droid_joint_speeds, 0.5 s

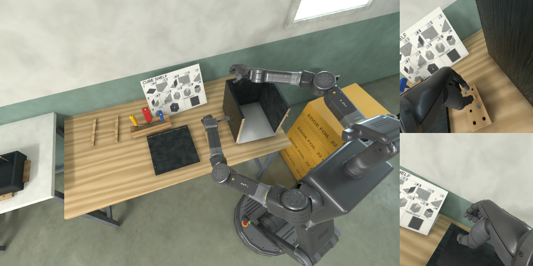R joints 99 15 -112 54 54 -43 84, 759 -116 1093, 39 13 -91, 90 -27 34, 46, tips 15 16 125, 21 78 125, 4 78 125, -12 78 122, -28 80 109. L joints 59 19 -59 54 58 -49 13, 651 115 871, -5 -17 -98, -96 29 0, 6, tips 15 -31 125, 16 -61 126, 6 -43 74, -10 -40 66, -21 -39 60. Torso joints 359. Base. Camera 73 587 2033, 43 -28 -86, -57 -82 -2

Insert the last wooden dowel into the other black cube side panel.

[0.00, 0.00, 0.00, 0.00, 0.00, 0.00, 0.00, 0.52, 0.000, 0.000, 0.000, 0.000, 0.000, 0.000, 0.000, 0.000, 0.000, 0.000, 0.000, 0.000, 0.000, 0.000, 0.000, -0.04, -0.05, 0.00, -0.11, 0.00, 0.09, -0.09, 0.94, 0.000, 0.000, 0.000, 0.000, 0.000, 0.000, 0.000, 0.000, 0.000, 0.000, 0.000, 0.000, 0.000, 0.000, 0.000, 0.000, 0.000, 0.000, 0.000]
